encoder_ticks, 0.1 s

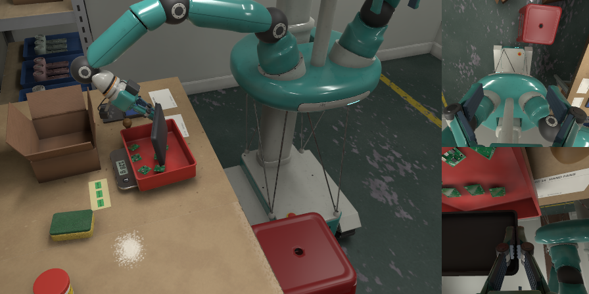R joints 81 45 58 16 101 -157, 196 -602 115, 21 71 -67, -96 28 0, 2. L joints -47 24 75 -13 96 48, 371 -23 427, 0 0 -100, 0 -100 0, 96. Torso joints 514. Camera 1125 -725 789, -72 25 -65, 32 95 1
2968,2557,2707,2236,3203,260,2,1510,2326,2899,1894,3136,2591,96,514

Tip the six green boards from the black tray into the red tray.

2968,2502,2769,2222,3157,253,0,1510,2325,2901,1894,3135,2591,96,514
